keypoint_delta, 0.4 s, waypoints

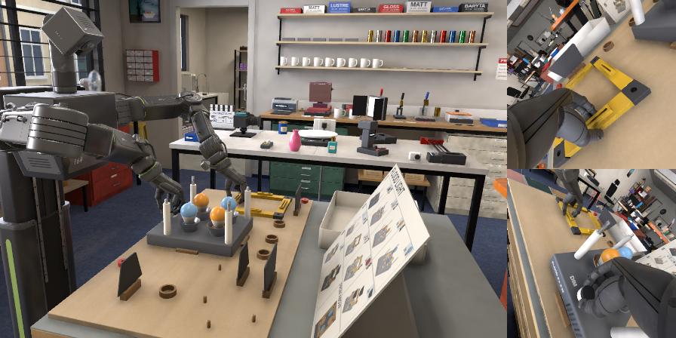R -227 400 1020, -4 100 1, 96 4 28, 19, tips 14 22 104, 21 53 105, 5 54 105, -8 36 47, -18 35 43. L -51 452 1269, 0 100 0, -97 0 26, 20, tips 13 -24 105, 20 -57 105, 5 -57 105, -9 -36 47, -18 -35 43. Base. Camera 476, 1 26 97, 100 -3 0

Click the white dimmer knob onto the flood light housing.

R500509499515500505487499496t502517495i498492498m500493497r500500500l501499501 L501501501514501496485500503t501472489i498512496m500513495r500501500l500500500 B500500500
